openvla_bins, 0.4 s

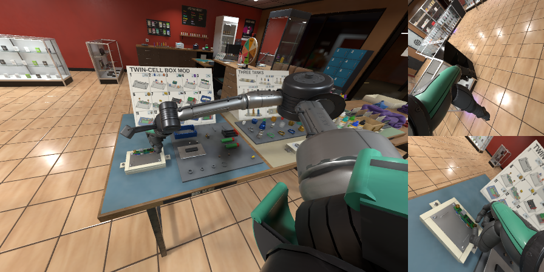R -189 49 526, -13 78 61, -60 -55 58, 5, tips 18 33 106, 18 61 108, 7 44 74, -9 41 66, -21 39 59. L -550 45 29, -9 81 59, 95 25 -20, 96, tips 15 12 123, 21 -106 124, 4 -106 125, -13 -107 122, -28 -104 102. Base. Head -40 30. Camera 400, 9 -81 -59

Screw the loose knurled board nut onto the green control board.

128 128 128 128 128 128 0 128 132 128 129 122 128 128 128 128 128 128 128 128 128 128 128 128 128 128 128 128 255 128 128 128 128 128 128 128 128 128 128 128 128 128 128 128 128 128 128 128 128
